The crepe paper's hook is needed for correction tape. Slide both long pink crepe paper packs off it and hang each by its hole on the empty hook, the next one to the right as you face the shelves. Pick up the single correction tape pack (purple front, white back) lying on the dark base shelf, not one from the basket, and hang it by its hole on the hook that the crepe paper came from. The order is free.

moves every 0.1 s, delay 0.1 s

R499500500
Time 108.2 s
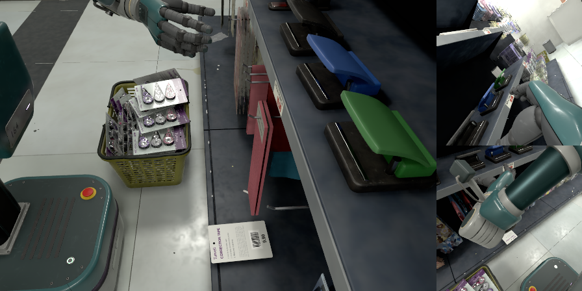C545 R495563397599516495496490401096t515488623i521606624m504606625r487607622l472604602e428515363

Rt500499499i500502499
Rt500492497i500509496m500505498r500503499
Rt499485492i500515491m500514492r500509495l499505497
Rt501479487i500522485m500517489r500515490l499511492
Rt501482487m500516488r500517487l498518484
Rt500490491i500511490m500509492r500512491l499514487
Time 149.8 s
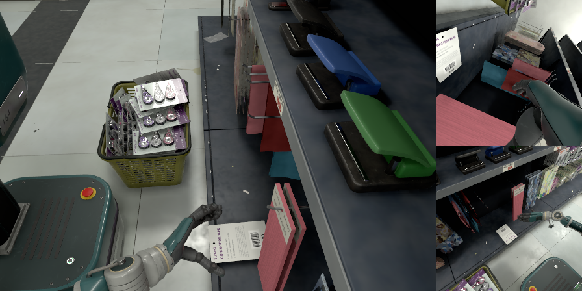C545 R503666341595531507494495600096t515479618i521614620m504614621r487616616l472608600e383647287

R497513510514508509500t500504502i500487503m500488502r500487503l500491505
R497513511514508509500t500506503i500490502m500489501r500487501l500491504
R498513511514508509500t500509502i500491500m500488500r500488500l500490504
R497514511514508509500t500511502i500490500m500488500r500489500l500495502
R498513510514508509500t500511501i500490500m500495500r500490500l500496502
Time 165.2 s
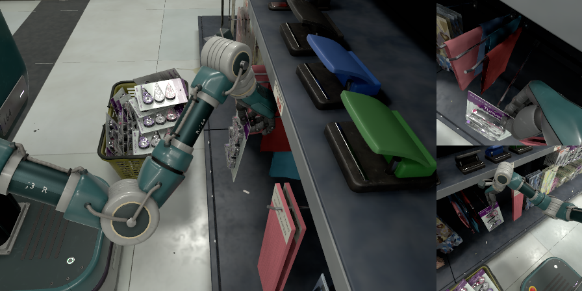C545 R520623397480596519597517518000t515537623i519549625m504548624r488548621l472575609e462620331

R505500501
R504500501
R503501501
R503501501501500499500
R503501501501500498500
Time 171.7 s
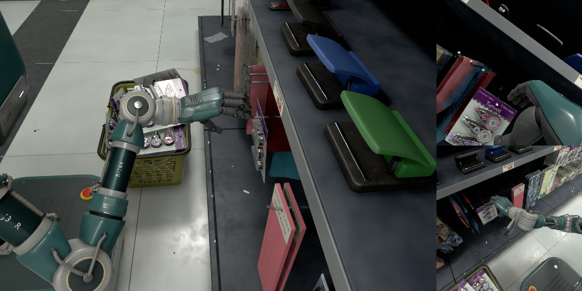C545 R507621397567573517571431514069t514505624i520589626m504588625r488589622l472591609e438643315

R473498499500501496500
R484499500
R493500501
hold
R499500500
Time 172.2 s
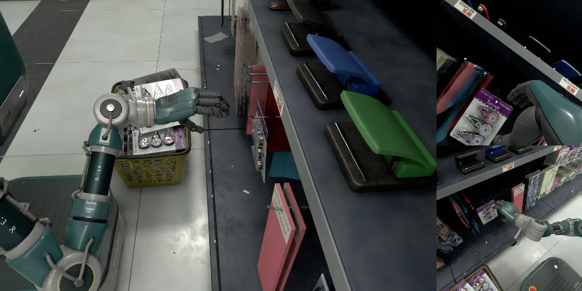C545 R497620396570569517568428513069t514505624i520589626m504588625r488589622l472591609e432646313

hold
hold
hold
hold
hold
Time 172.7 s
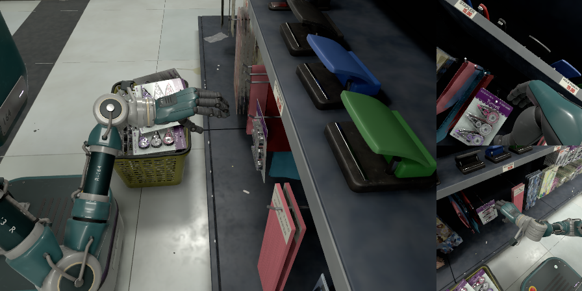C545 R497620396570569517568428513069t514505624i520589626m504588625r488589622l472591609e432646313

hold
hold
hold
hold
hold
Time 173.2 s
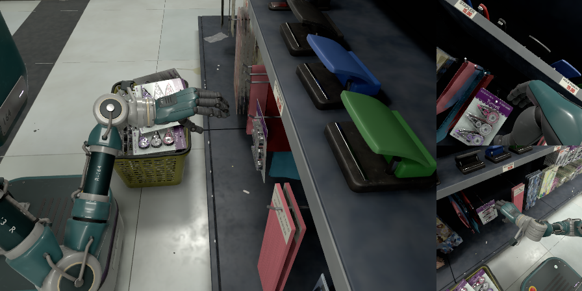C545 R497620396570569517568428513069t514505624i520589626m504588625r488589622l472591609e432646313

done
